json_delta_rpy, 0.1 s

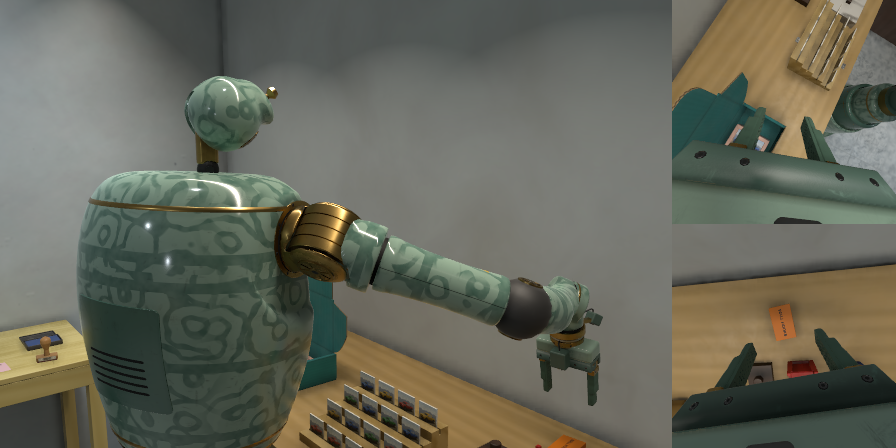R 510 -527 904, 20 -5 -98, -23 -97 0, 82. L 486 132 1045, -6 -51 -86, -100 10 0, 50. Base. Camera -734 -745 1459, 84 52 -17, 53 -85 -1

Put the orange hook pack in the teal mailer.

{"right": {"position": {"x": 0.2, "y": 0.2, "z": -1.9}}, "base": {"forward": 0.1, "left": 0.4, "turn_left": 0.0}}
